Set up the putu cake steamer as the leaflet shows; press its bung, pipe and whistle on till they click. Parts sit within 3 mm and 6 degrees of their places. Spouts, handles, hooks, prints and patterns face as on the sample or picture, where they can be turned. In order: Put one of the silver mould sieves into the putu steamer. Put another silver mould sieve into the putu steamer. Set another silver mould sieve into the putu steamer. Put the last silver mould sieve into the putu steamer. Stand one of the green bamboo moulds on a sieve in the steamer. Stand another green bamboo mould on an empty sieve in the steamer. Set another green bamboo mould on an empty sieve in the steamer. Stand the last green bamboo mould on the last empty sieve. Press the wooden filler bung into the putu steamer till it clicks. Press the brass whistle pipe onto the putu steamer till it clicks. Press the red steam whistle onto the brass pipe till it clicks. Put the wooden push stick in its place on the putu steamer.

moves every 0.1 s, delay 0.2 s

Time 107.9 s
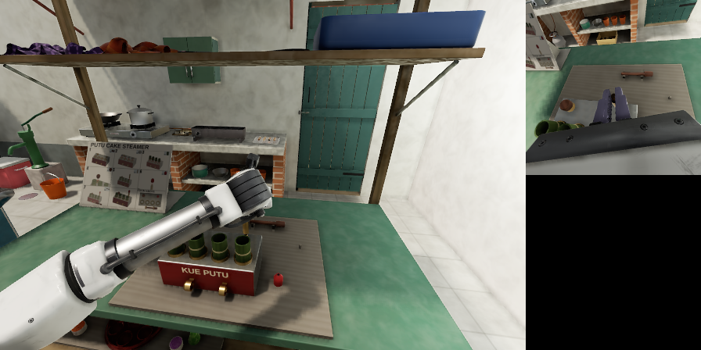C524 R486576381488559580599500515009e425564280 E520524

R500508500
R500510500
R500510500
R500510500
R500510500
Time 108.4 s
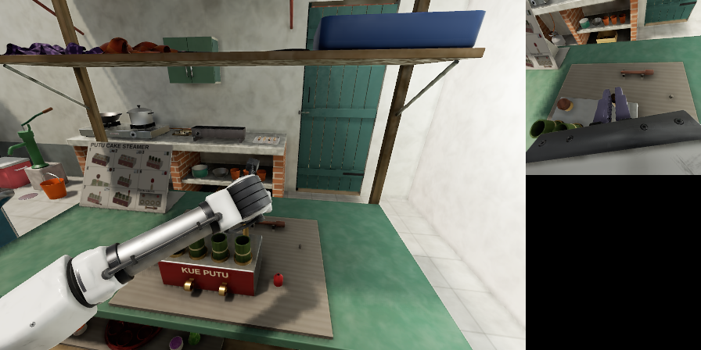C524 R486579381488559580599500515009e424565280 E520524

R500510500
R500513500
R500517501
R500521501
R500521501
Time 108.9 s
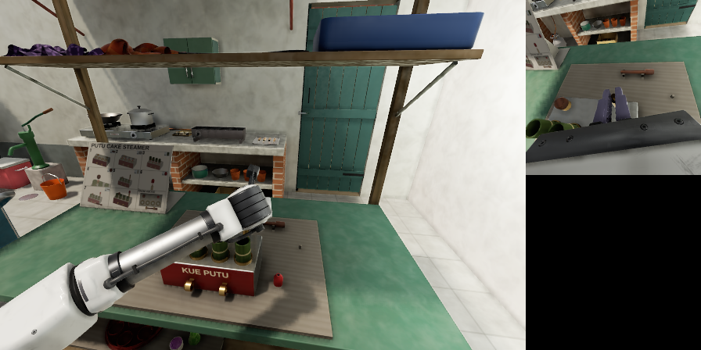C524 R486581381488556582599500515009e424568280 E520524

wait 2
R500520501
R500519501
R500515501
R500509500
R500504500
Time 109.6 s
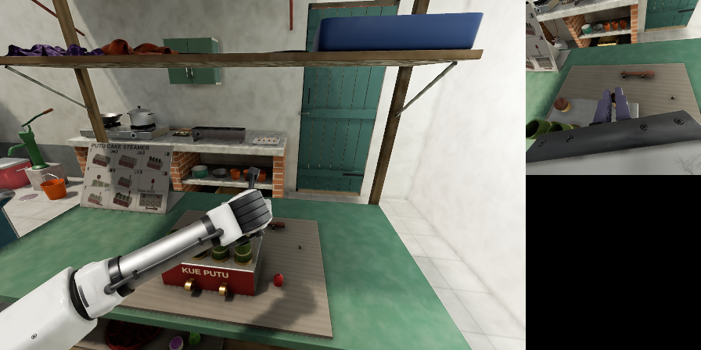C524 R486582381488554583599500515009e423569280 E520524

R500500500
R500499499
hold
hold
R500499499499500500514
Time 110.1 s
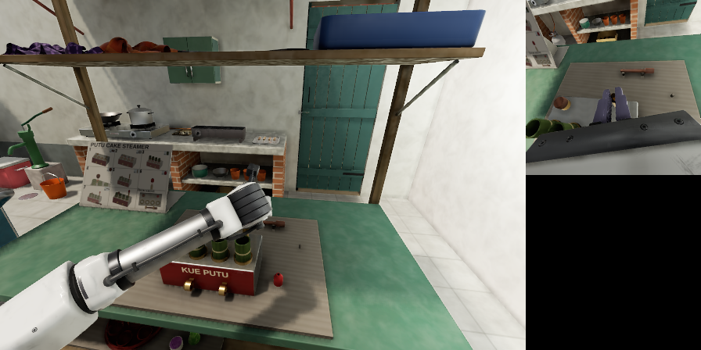C524 R486581381488558580599500515009e424567280 E520524

hold
hold
hold
R500500500
hold
R501496495
